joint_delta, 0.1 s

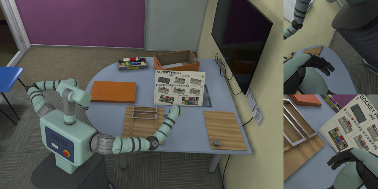R joints 58 50 -7 58 93 -90 -7, 668 -396 103, 1 0 -100, 86 51 0, 56, tips 13 5 104, 20 74 106, 5 74 105. L joints 47 86 -33 126 139 -78 -33, 377 225 129, 0 -1 -100, 17 99 -1, 54, tips 13 -6 104, 20 -72 106, 5 -73 105. Torso joints 162. Base. Camera -446 -782 1419, 63 37 -68, 52 -86 2

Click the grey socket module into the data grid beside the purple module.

R500500500500500500500499t500499500i500500500m500500500 L500500500500500500500499t500501500i500500500m500500500 B510457493
